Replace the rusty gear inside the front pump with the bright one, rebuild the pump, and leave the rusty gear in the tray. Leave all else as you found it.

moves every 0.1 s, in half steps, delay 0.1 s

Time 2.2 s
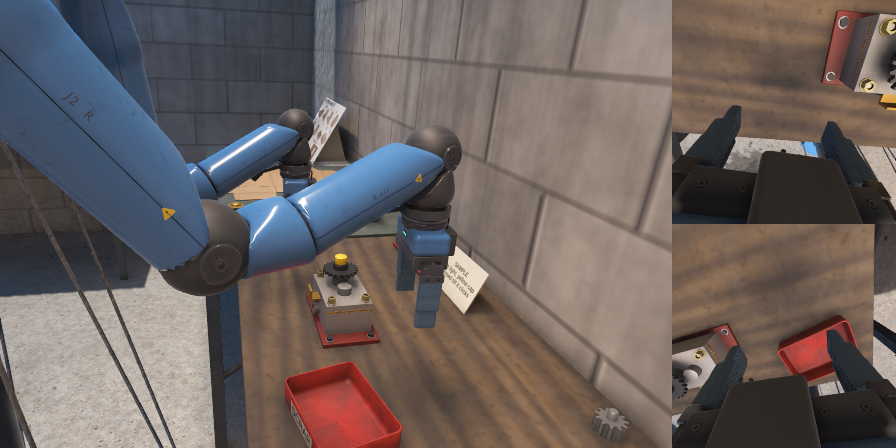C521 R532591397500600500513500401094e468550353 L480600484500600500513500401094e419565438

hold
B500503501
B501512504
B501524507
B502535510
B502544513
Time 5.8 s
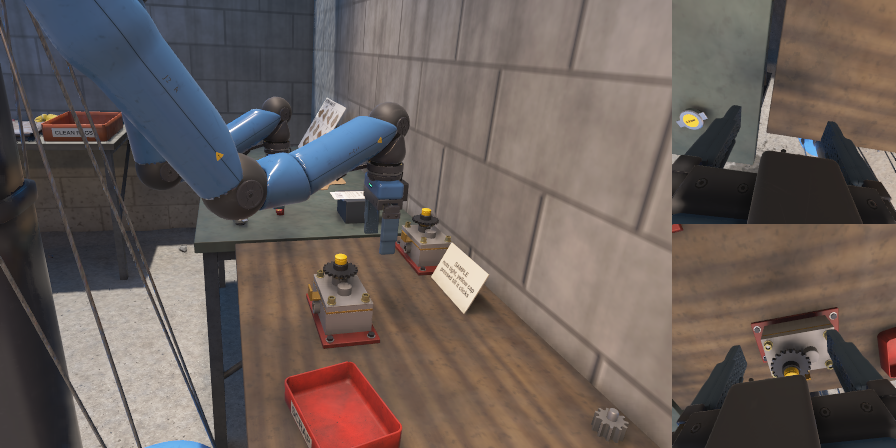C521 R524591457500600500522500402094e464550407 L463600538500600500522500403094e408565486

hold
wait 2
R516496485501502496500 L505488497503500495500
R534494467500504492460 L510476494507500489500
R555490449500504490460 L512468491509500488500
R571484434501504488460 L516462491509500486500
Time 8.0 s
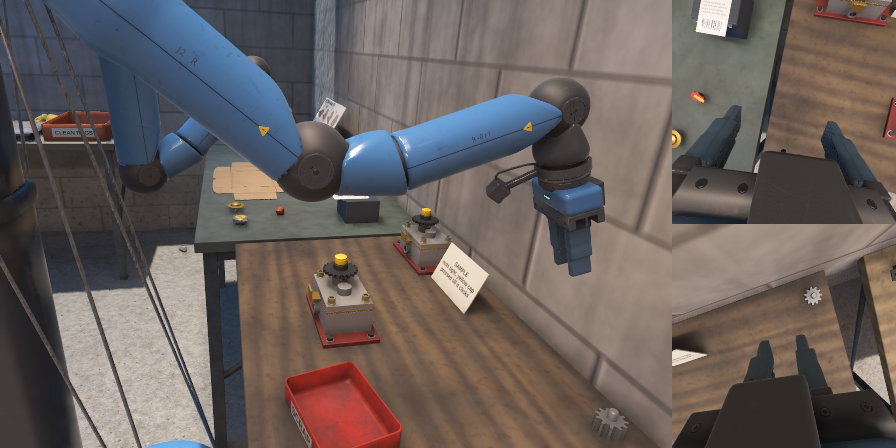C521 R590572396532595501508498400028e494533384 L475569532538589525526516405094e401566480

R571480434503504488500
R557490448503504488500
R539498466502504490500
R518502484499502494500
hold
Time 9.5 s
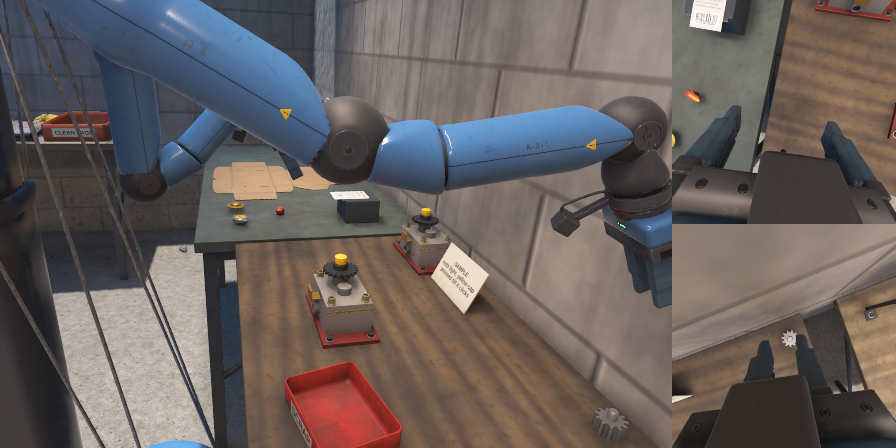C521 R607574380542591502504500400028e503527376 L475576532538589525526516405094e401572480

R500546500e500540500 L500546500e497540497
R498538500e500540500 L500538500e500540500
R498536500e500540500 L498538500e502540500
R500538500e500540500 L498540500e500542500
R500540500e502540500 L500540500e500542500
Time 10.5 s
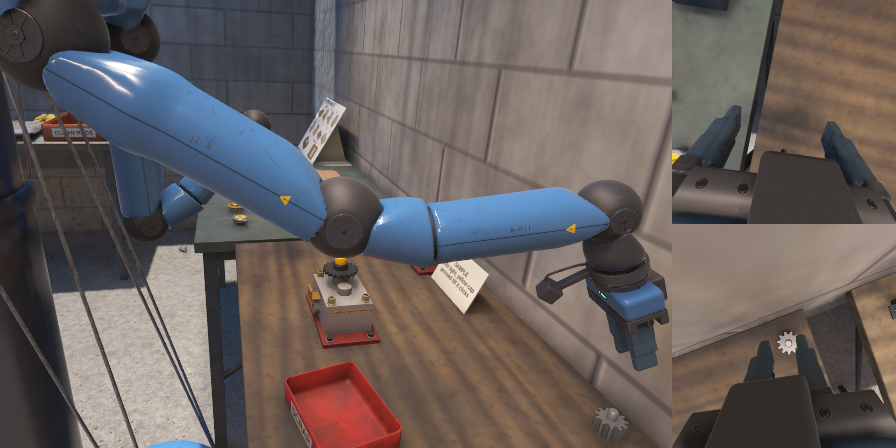C521 R608598380542591502504500400028e503550376 L475600532538589525526516405094e400594479

R500540500e500540500 L498538500e500540500
R498542500e500540500 L498540500e500540500
R498536500e500540500 L500538500e502540500
R500528500e502538500 L500530500e507540506
R500518500e502530500 L500518500e509532506
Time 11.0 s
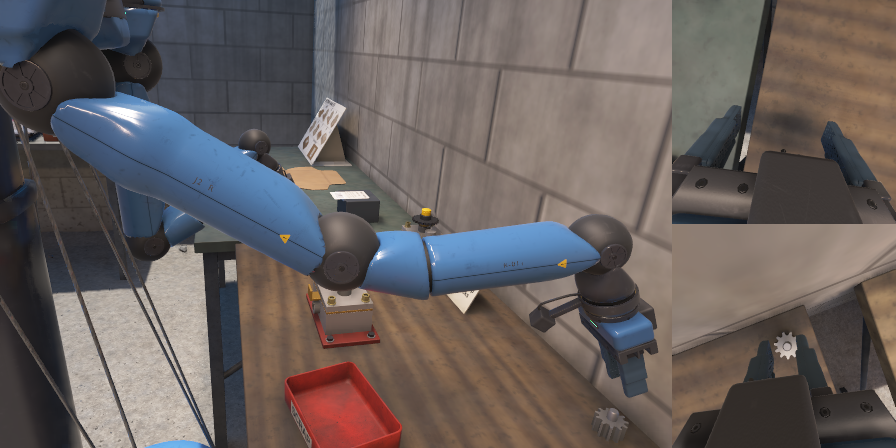C521 R607609380542591502504500400028e503561376 L475611532538589525526516405094e400605479

hold
hold
hold
hold
hold
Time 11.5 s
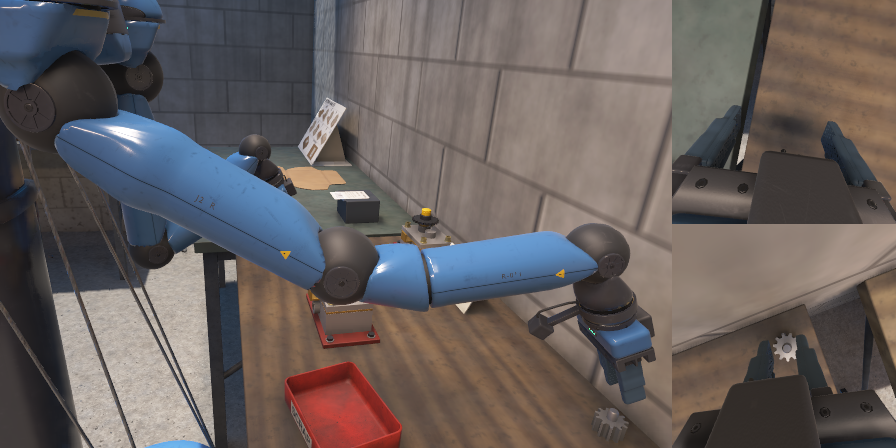C521 R608611380542591502504500400028e503565376 L475613532538589525526516405094e401609480

R500522500
R498540501
R498546501500502500500
R500542500
R500530500
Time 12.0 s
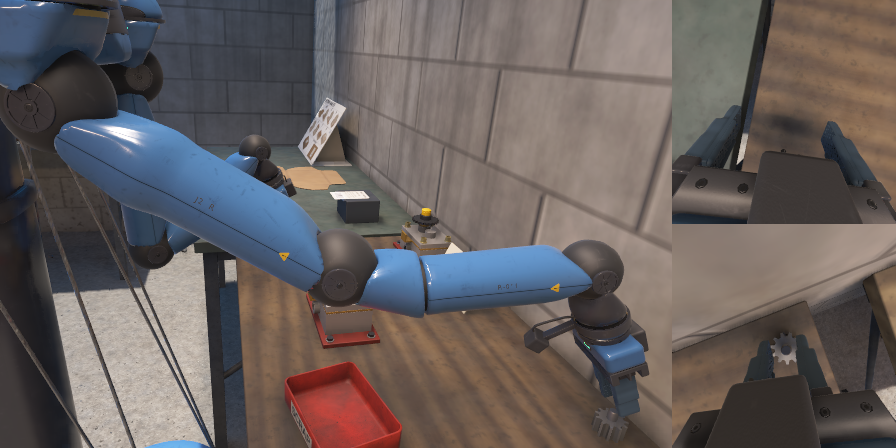C521 R607618380542591501503500400028e502566377 L475613532538589525526516405094e401609480

R500518500
hold
hold
R500502500500500500472
hold
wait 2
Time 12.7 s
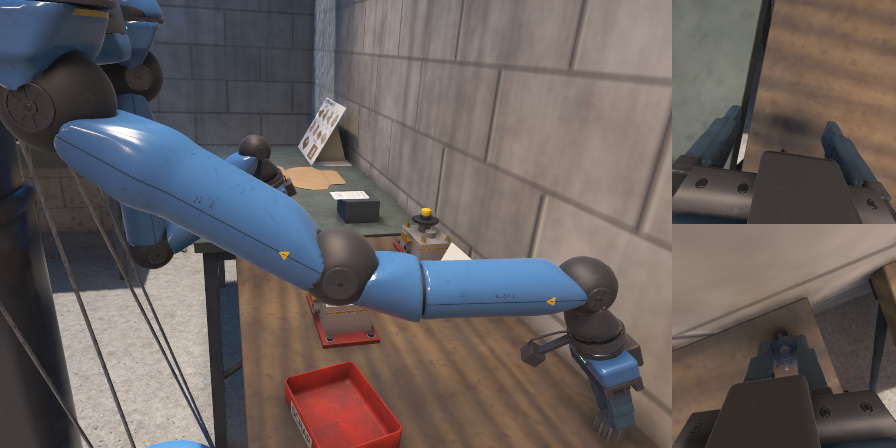C521 R607623380542591501503500400028e503565377 L475613532538589525526516405094e401609480

hold
hold
hold
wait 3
R493488503500498500500
R483476510500496500500
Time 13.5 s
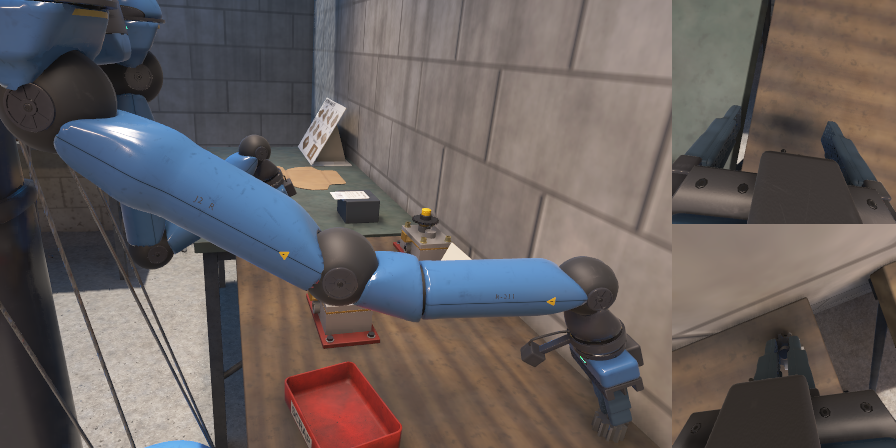C521 R607623380542591501503500400013e503565377 L475613532538589525526516405094e401609480

R461472526500494500500
R433476540500494500500
R415482548500494500500
R408488553500494500500
R407494556500494500500
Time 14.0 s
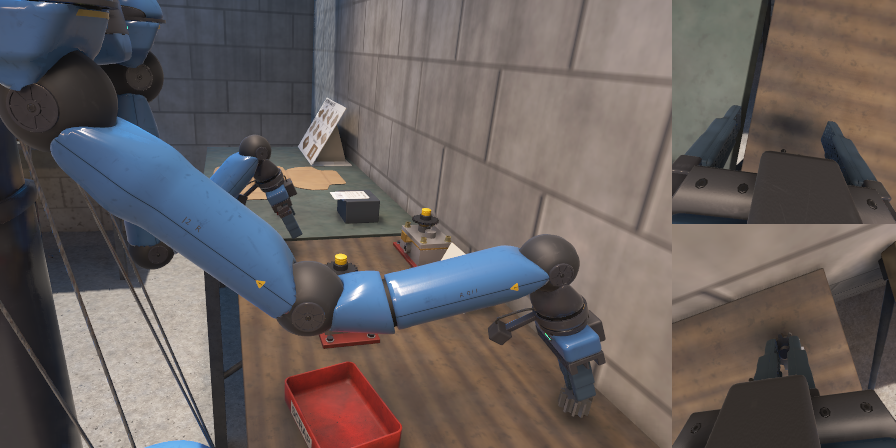C521 R594618388542591503508500400013e491581380 L475613532538589525526516405094e401609480

R407496556500492500500
R407498556500492500500
R405500556500494502500
R405500556500494502500
R405502556500492500500
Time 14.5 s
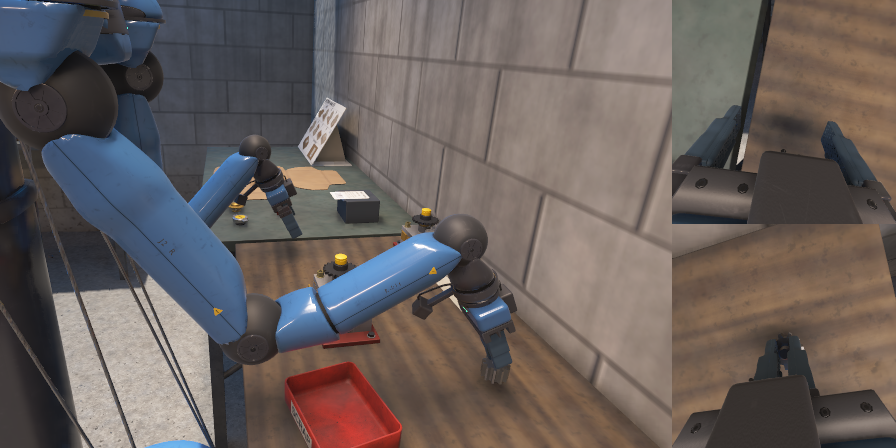C521 R568617403542591506514500401013e472596384 L475613532538589525526516405094e401609480

R407508555500492500500
R412512552500494500500
R433516540502494500500
R457522527502494500500
R480522514500496500500
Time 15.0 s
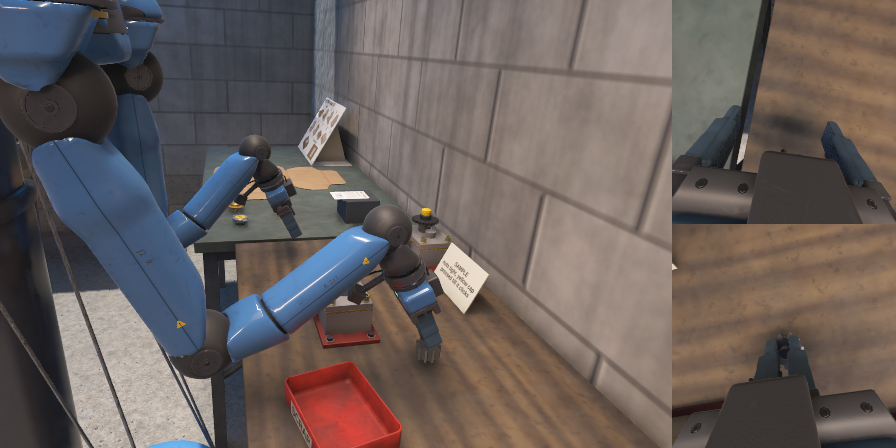C521 R545619417541591509521500402013e454604386 L475613532538589525526516405094e401609480

R495518505500498500515
R500510500
hold
hold
R500504498
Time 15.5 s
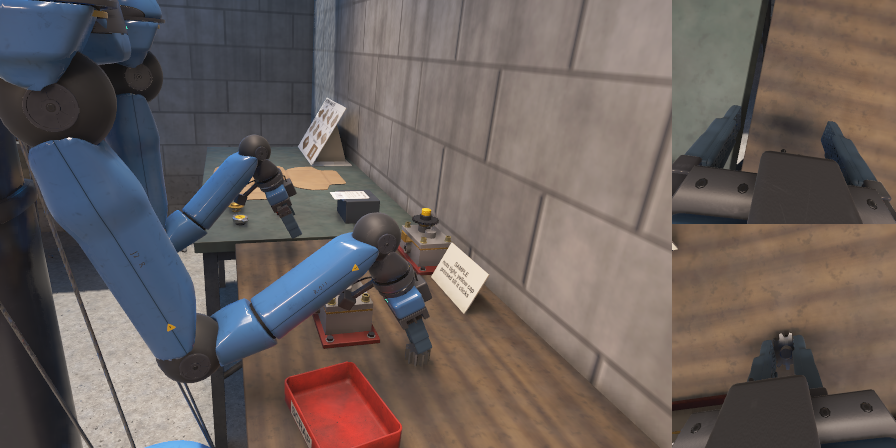C521 R542623419541591510523500403028e451605386 L475613532538589525526516405094e401609480

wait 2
R500502498 L500498500
R500496498e498492500 L500492500e500492500
R500486498e498482500 L500482500e500482500
R500474500e498472500 L500472500e500472500
R498464500e500464500 L498464500e500464500
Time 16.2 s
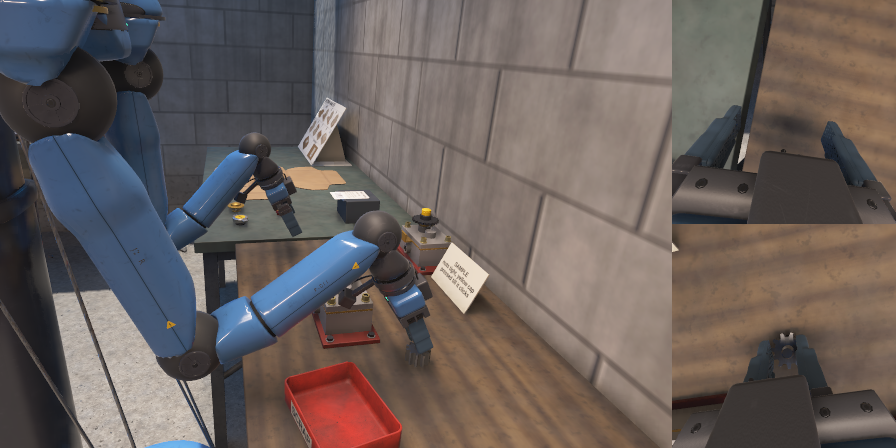C521 R542621419541591510523500403028e451603385 L475611532538589525526516405094e401607480

R500454500e502460500 L498454500e503460503
R500448500e504458501 L500448500e507460506
R500454500e502458500 L500454500e505460503
R500460500e500460500 L500460500e500460500
R500462500e500460500 L500462500e500460500
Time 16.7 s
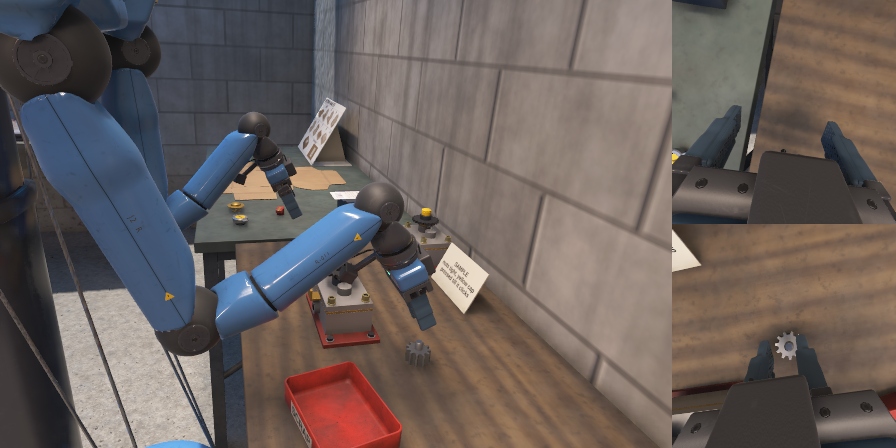C521 R542609419541591510523500403028e452592386 L475599532538589525526516405094e402597481

R500460500e500460500 L500460500e500460500
R500458500e500460500 L500458500e502460500
R500460500e500460500 L500460500e500460500
R500458500e500460500 L500460500e500460500
R500460500e498460500 L500460500e500460500
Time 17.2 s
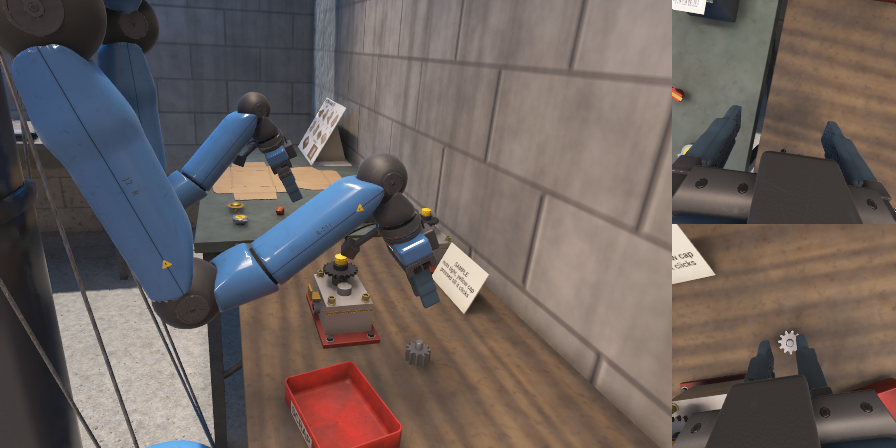C521 R542598419541591510523500403028e452581386 L475588532538589525526516405094e403586481

R500458500e500460500 L500458500e500460500
R498462500e498460500 L500460500e500460500
R500460500e500460500 L500460500e500460500
R500462500e500460500 L500462500e498460500
R500460500e500460500 L500460500e498460500
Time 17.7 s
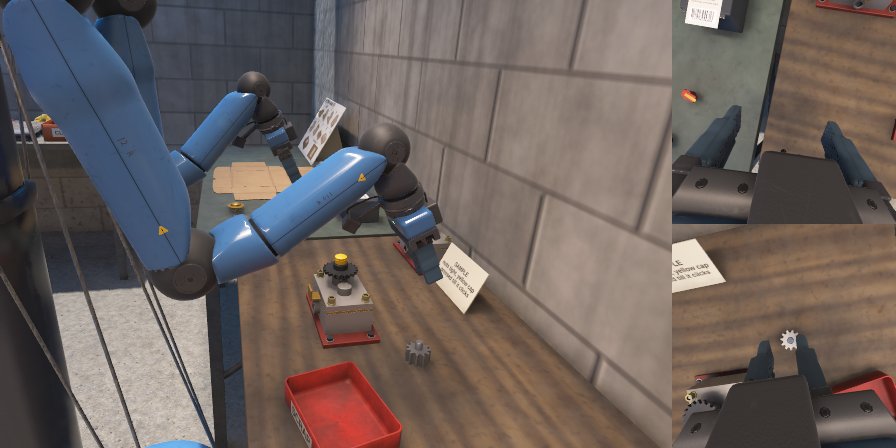C521 R542587419541591510523500403028e452570386 L475577532538589525526516405094e403575481

R500460500e498460500 L498460500e500460500
R500460500e500460500 L498460500e500460500
R498458500e500460500 L500460500e500460500
R498458500e500460500 L500460500e500460500
R500460500e500460500 L500460500e500460500
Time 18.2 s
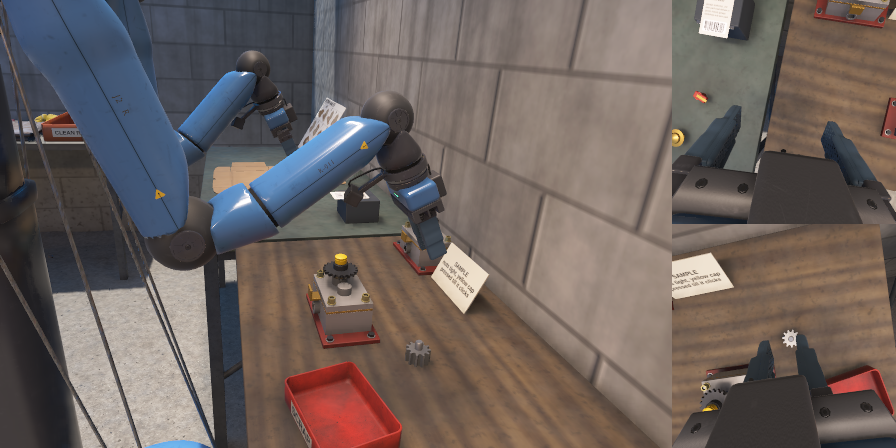C521 R542576419541591510523500403028e452559386 L475566532538589525526516405094e402564481

R500464500e498460500 L500462500e498460500
R500464500e498460500 L500462500e498460500
R500468500e496462499 L500468500e495460497
R500474500e496466499 L500476500e493464494
R500484498e496480499 L498486500e495478497
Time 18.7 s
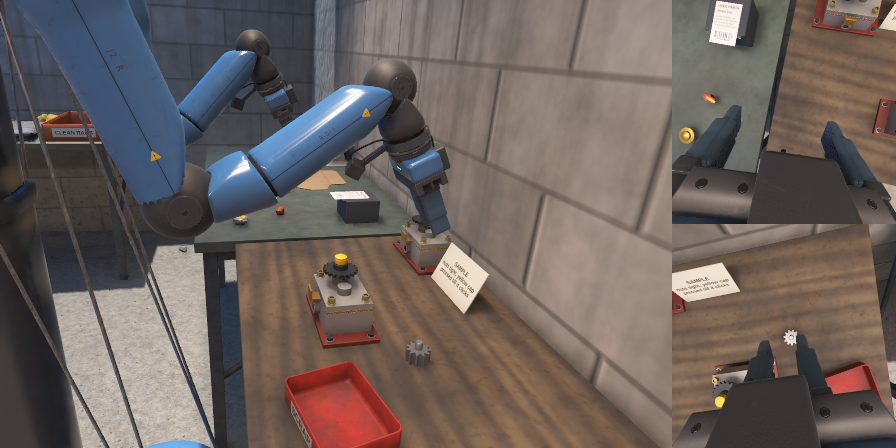C521 R542566419541591510523500403028e452548386 L475556532538589525526516405094e402553480

L499494498
hold
hold
hold
hold
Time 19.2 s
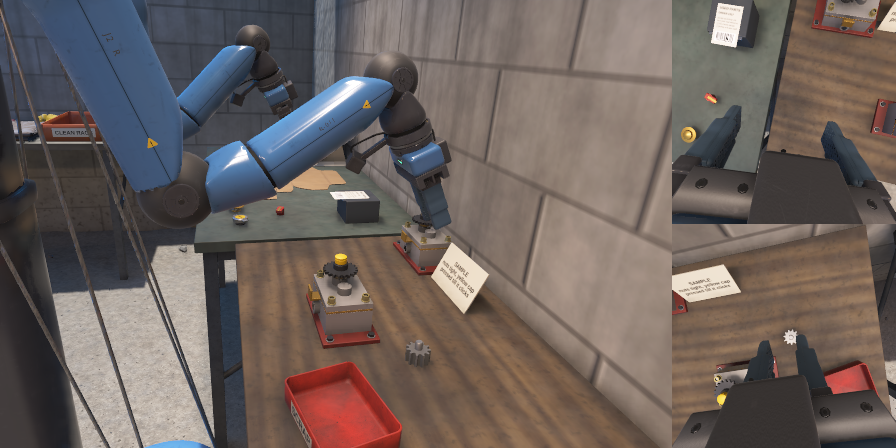C521 R542564418541591510523500403028e451545385 L475554532538589525526516405094e401550480

R480500516498500508500
R461504536496500518510
R442510556495500519500
R430516570495500519500
R423522575495500521500
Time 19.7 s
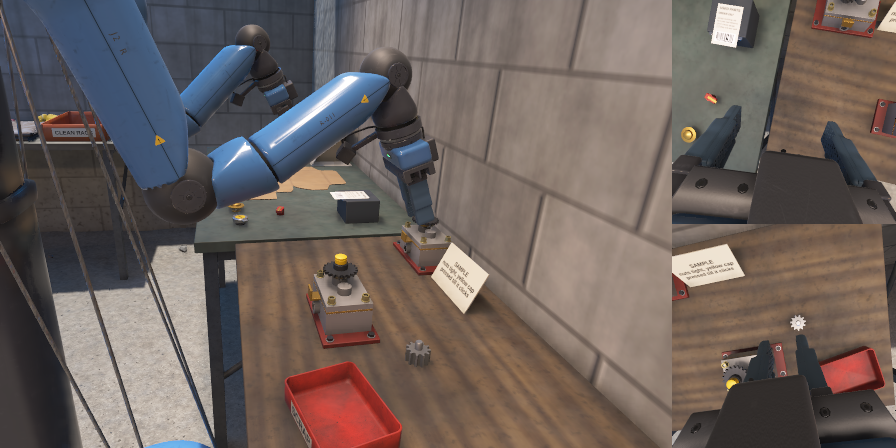C521 R534565426532594508523500403028e452545388 L475554531538589525526516405094e401550480

R423528575495500521500
R424536573495500521500
R426544571495500519500 L500498500
R434558563495500519500
R445566553497500520500
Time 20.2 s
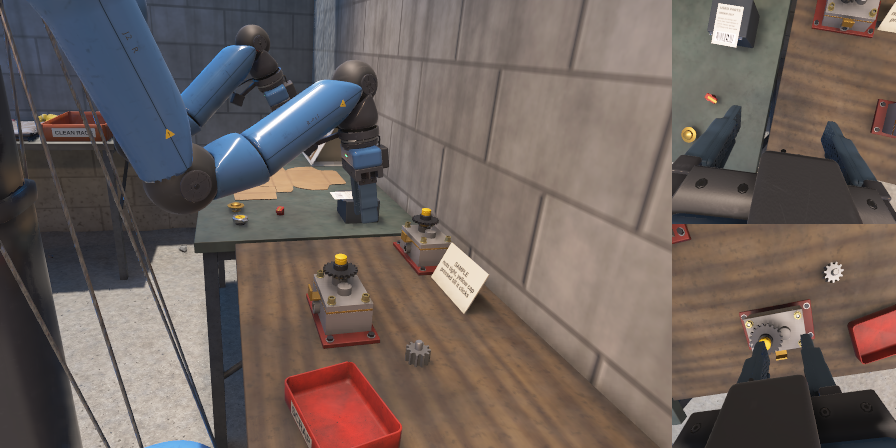C521 R514575446513599502522499403038e449544396 L475554532538589525526516405094e401550480

R466560533498500518500
R485548513499500512500
R496526501501500506500
R499508498
hold
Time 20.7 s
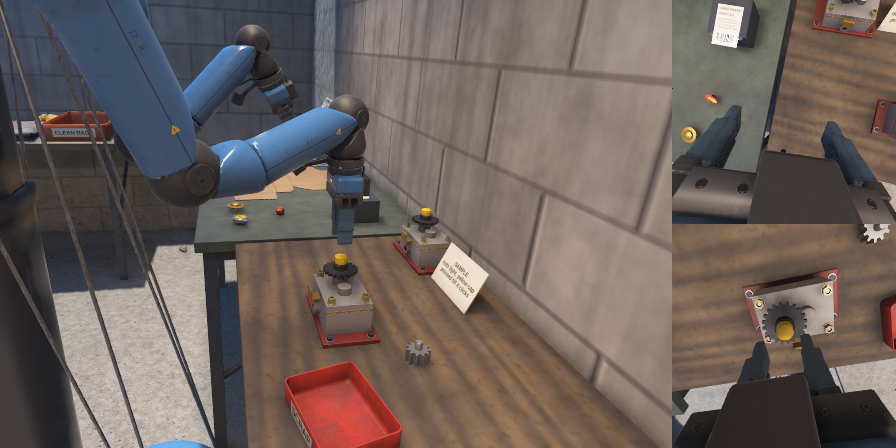C521 R505589454500600500522500403038e449543398 L475554532538589525526516405094e401550480

hold
hold
hold
hold
R500498502
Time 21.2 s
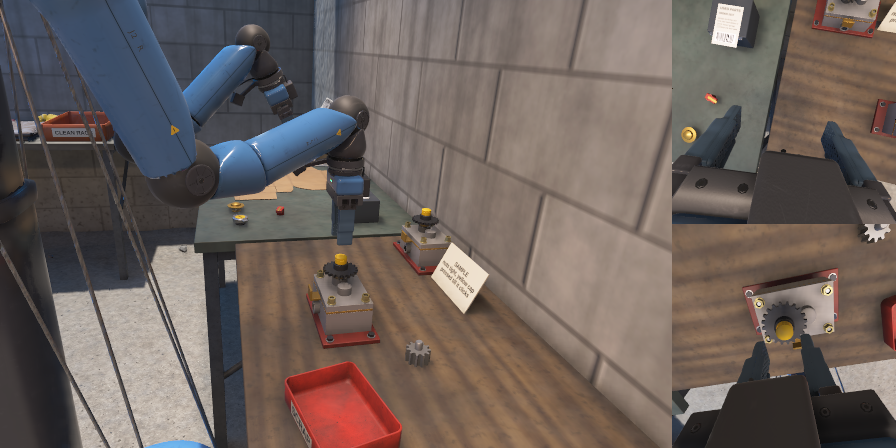C521 R505589454500600500522500403038e449543398 L475554532538589525526516405094e401550480

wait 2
R500500500
hold
R500510498
R503530497
R501544496
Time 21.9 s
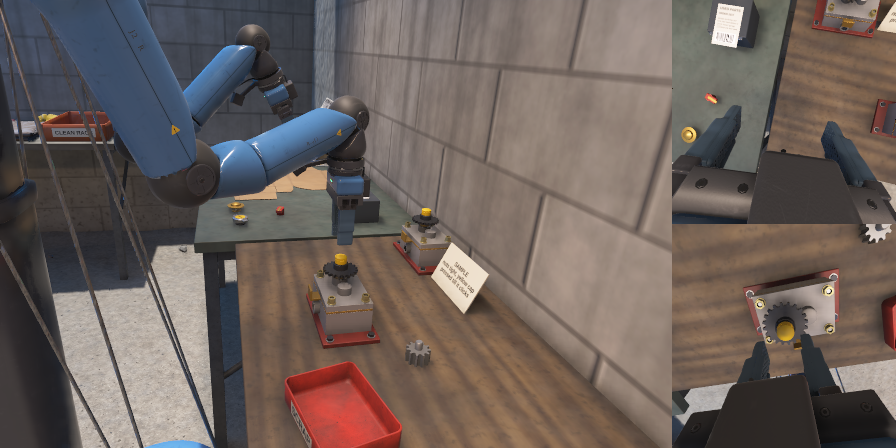C521 R505590454500600500522500403038e449543398 L475554532538589525526516405094e401550480

R500546498
R500538500
R500526500
R500514500
hold
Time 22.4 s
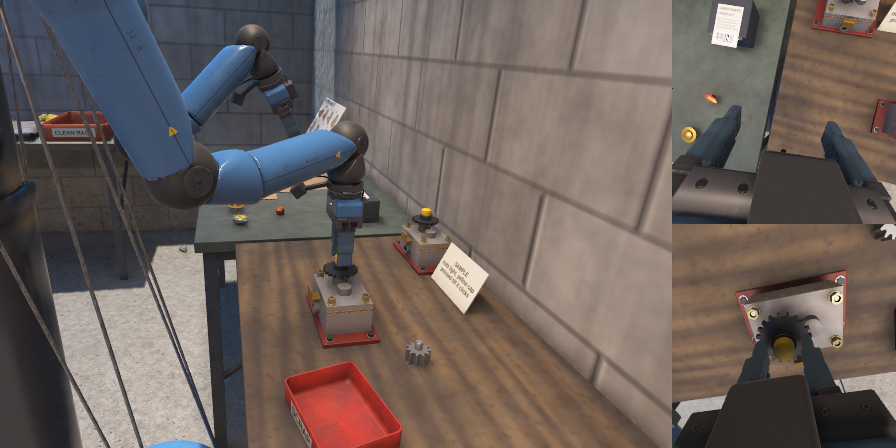C521 R506600454500600500522500403038e448544398 L475554532538589525526516405094e401550480

hold
R500498500498500500462
hold
hold
hold
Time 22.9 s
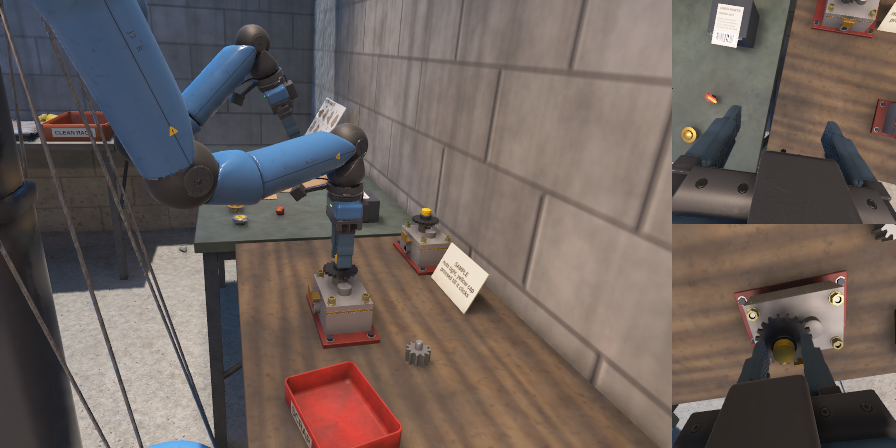C521 R506601454500600499522499403038e449544398 L475554532538589525526516405094e401550480

hold
hold
hold
hold
R500460500
R500426500
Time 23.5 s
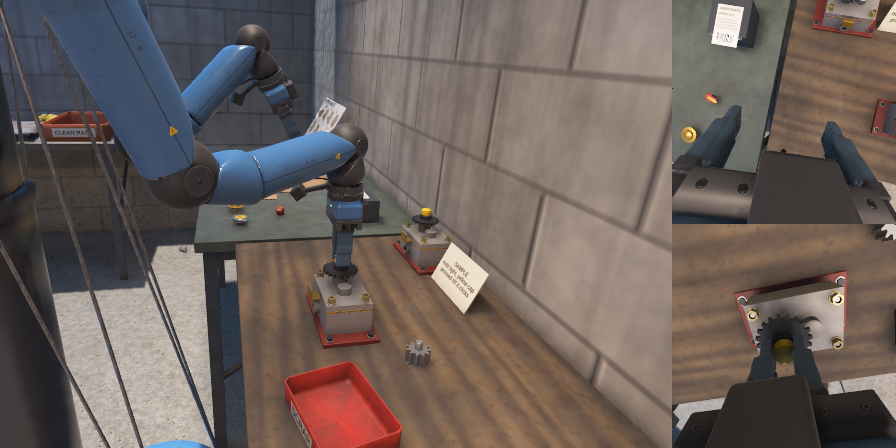C521 R506601454500600499522499403023e449544398 L475554532538589525526516405094e401550480

R498440500
R498480500
hold
hold
hold
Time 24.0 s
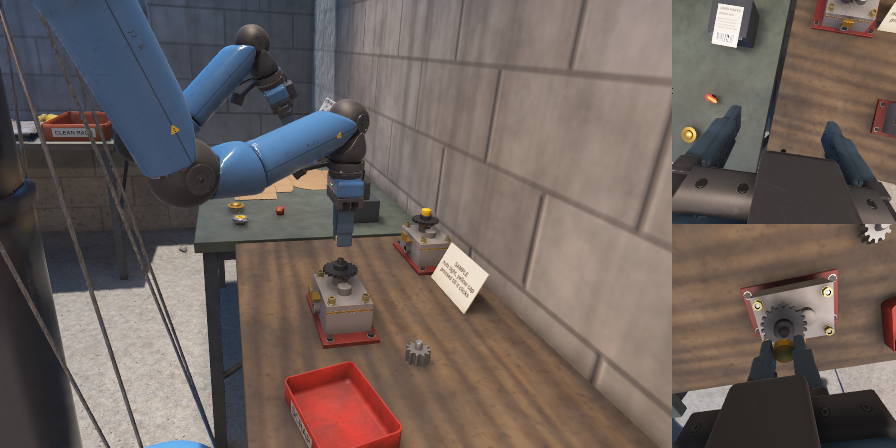C521 R506590454500600499522499403023e449543399 L475554532538589525526516405094e401550480

hold
R488502516
R478510534
R467526552
R460544565
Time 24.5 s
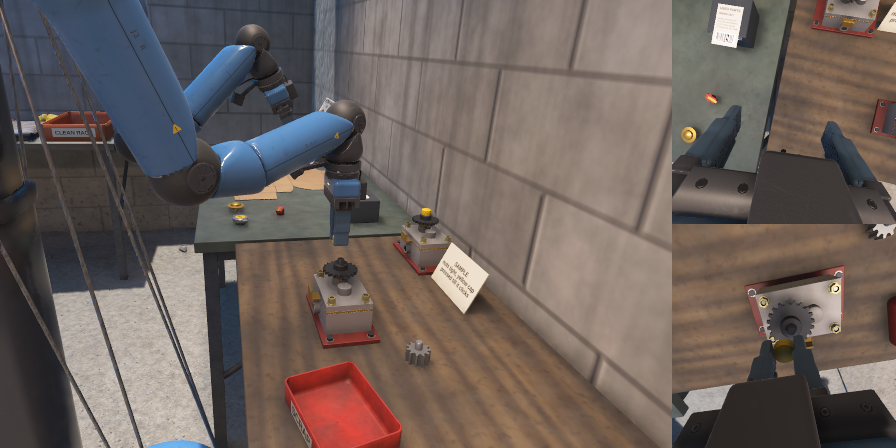C521 R503592457500600499522499403023e449543400 L475554532538589525526516405094e401550480

R460558567
R461566563
R467574556
R471582547
R477584536
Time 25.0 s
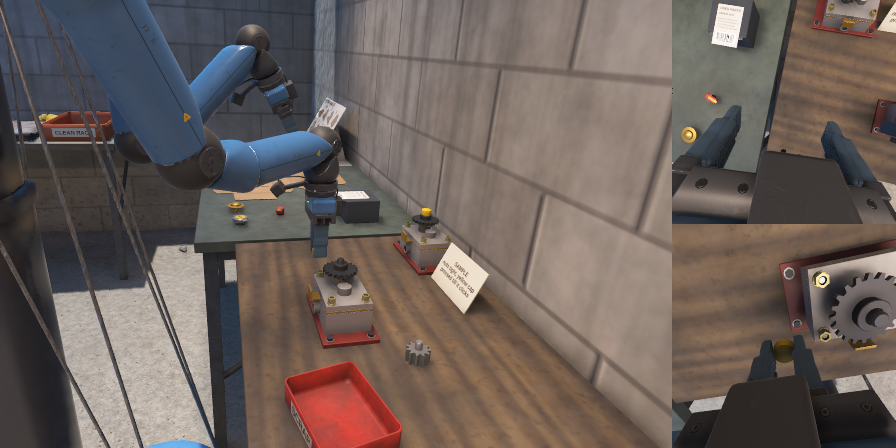C521 R493608474500600499522499403023e448540409 L475554532538589525526516405094e401550480

R484582525502500500500
R491568514
R499548506
R501530502500500500500
R500518498500500500515
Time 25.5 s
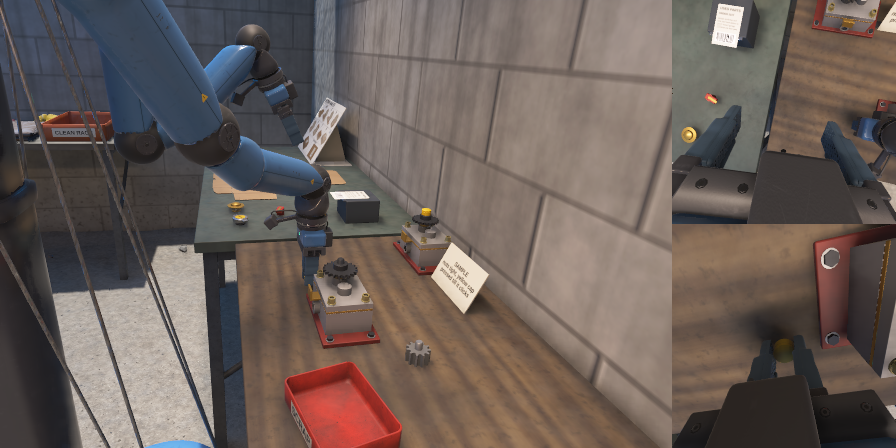C521 R489628480500600499522499403023e452533420 L475554532538589525526516405094e401550480

hold
R500502500
hold
hold
R500500500
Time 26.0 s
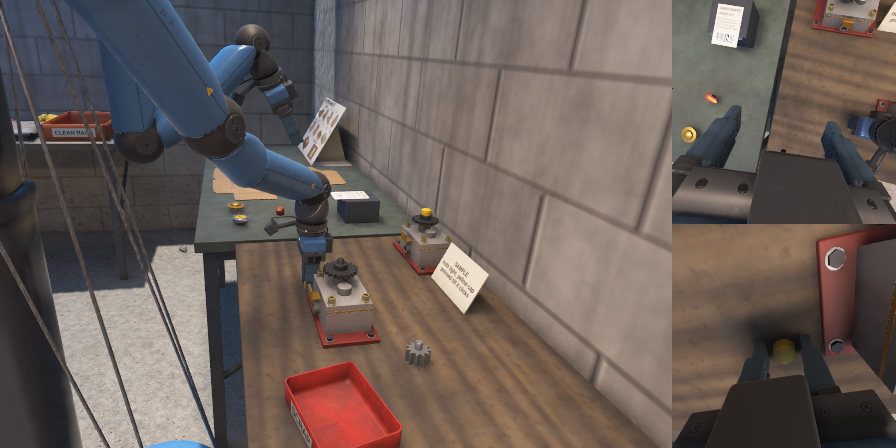C521 R489630480500600499522499403038e454531422 L475554532538589525526516405094e401550480

hold
hold
hold
R500482500
R500460498500500500506
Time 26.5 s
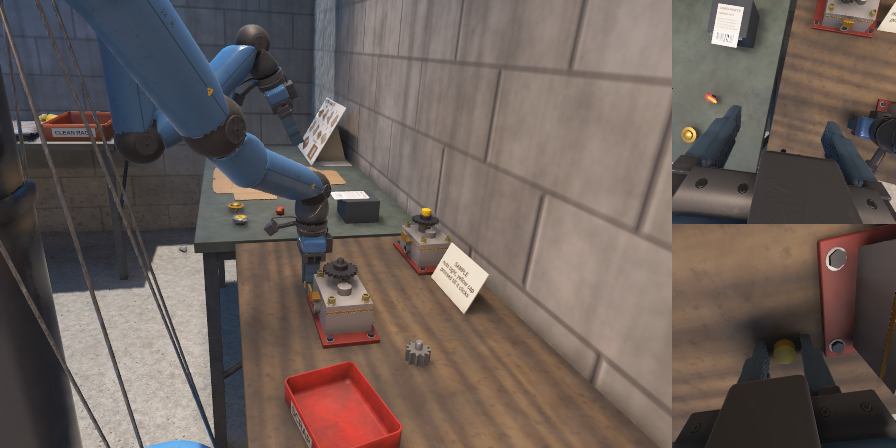C521 R489630480500600499522499403038e454531422 L475554532538589525526516405094e401550480

R504438493
R508422483
R517414471
R524414458
R531420448500500500500
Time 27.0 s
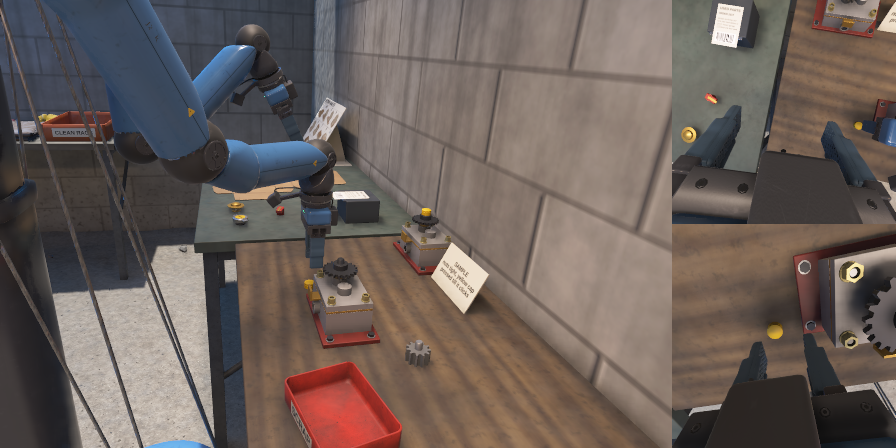C521 R492611476500600500522500403044e449539411 L475554532538589525526516405094e401550480

R536428441
R542440432
R543456428
R537488437
R530518451500500500500
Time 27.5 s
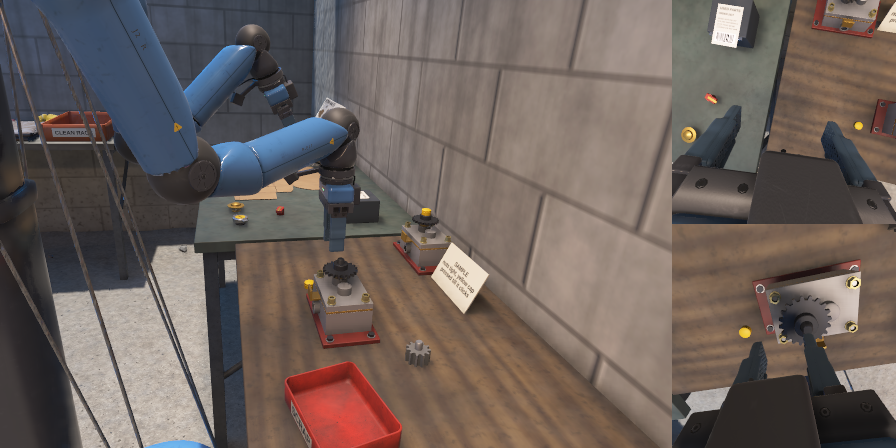C521 R503595459500600500522500403044e448543401 L475554532538589525526516405094e401550480

R517536473
R504540491
R500530500
R500518500
R500508500
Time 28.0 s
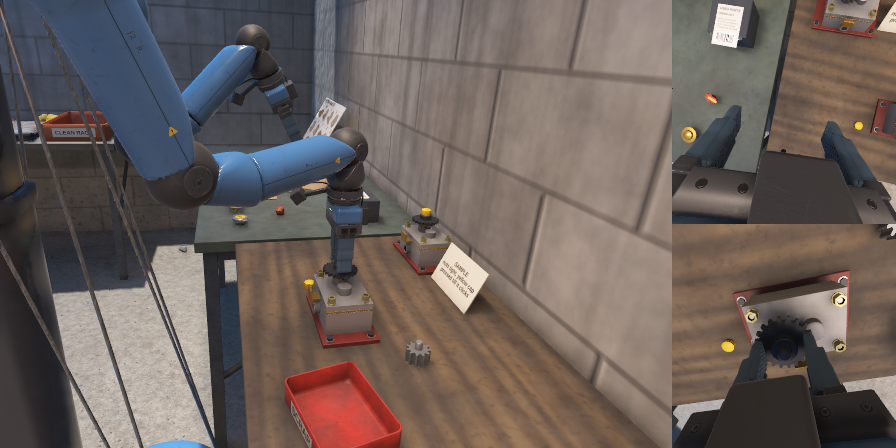C521 R506603454500600500523500403044e448544398 L475554532538589525526516405094e401550480

hold
hold
R500498500500500500460
R500498500500500500460
R500500500500500500460
R500500500500500500461
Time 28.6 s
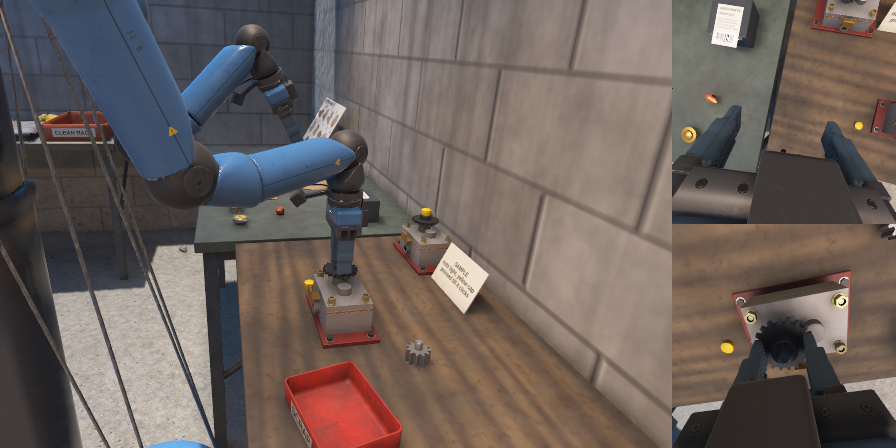C521 R506604454500600500523500403038e448544398 L475554532538589525526516405094e401550480

hold
hold
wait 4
R500480500
R500460500
R498444500
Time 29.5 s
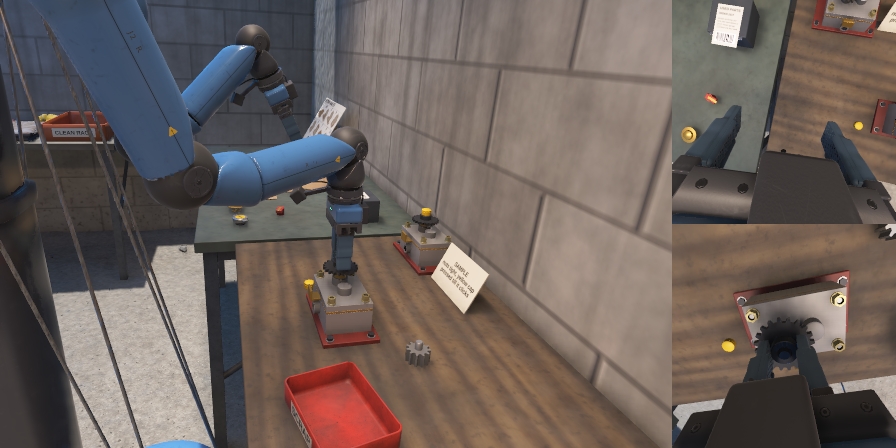C521 R506601454500600500523500403029e448544398 L475554532538589525526516405094e401550480

R492438500
R472448498
R450470493
R430508490
R421544488
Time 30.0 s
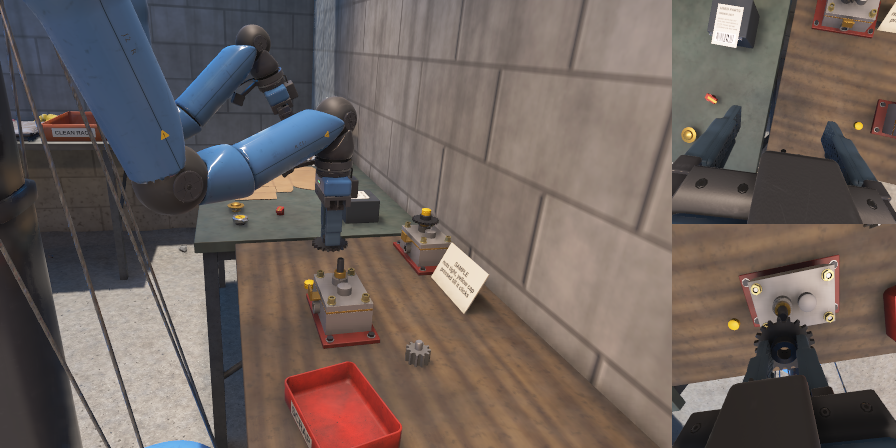C521 R498590453500600500523500403029e445545396 L475554532538589525526516405094e401550480

R421568488
R430578490
R441586490
R452588493
R472578496
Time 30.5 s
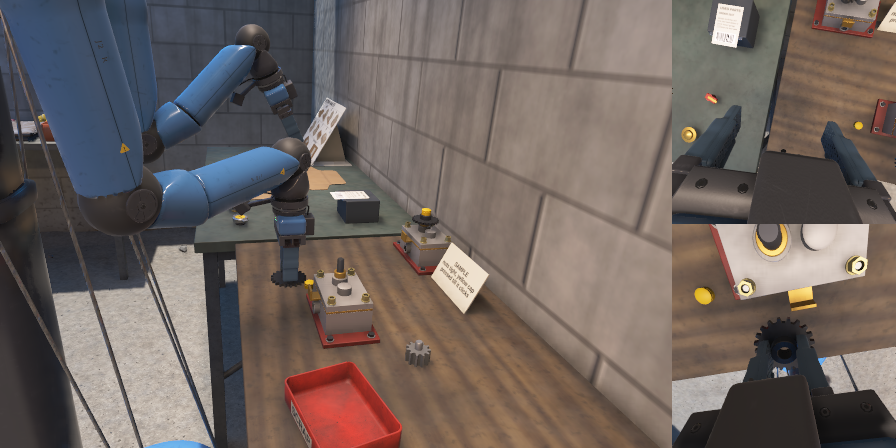C521 R479610450500600500523500403029e433549386 L475554532538589525526516405094e401550480

R490564500
R496554499
R498544500
R500530500
R500518500500500500515
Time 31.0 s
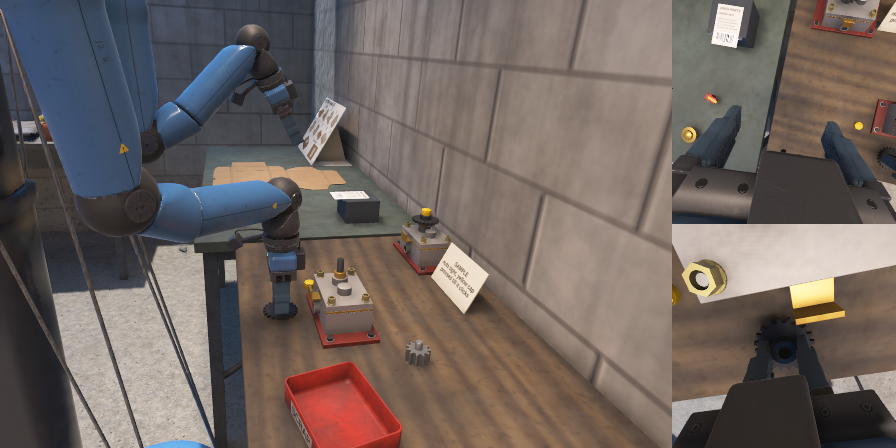C521 R476627449500600500523500403029e432549385 L475554532538589525526516405094e401550480

R500508500
hold
R500500500
hold
hold
R500480500
